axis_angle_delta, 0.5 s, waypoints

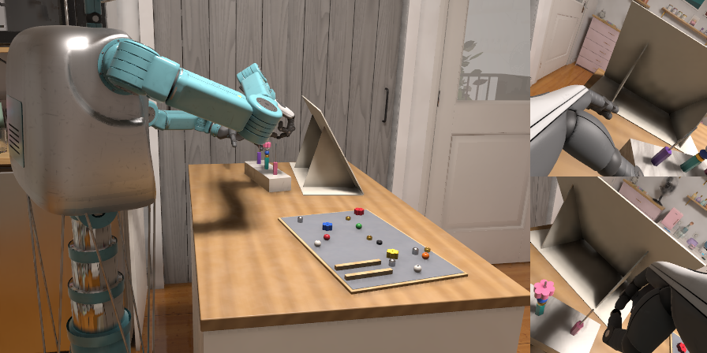R 570 -73 169, 5 16 -99, 94 -33 0, 3, tips 18 33 107, 18 57 109, 6 45 63. L 635 193 95, -8 -92 -37, -99 4 12, 96, tips 15 12 123, 21 -106 124, 4 -106 125. Base. Camera -360 -1256 463, 57 77 -27, 81 -59 2

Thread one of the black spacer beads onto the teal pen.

right position: 2.5 8.3 -1.3; rotation: 0.04 -0.02 1.00 12.7; gripper: 0.0; thumb: 0.0 0.3 -0.2; index: 0.1 -0.4 -0.2; middle: 0.0 0.0 0.0
left position: 0.0 0.0 0.0; thumb: 0.0 0.0 0.0
base: 0.0 0.0 0.0
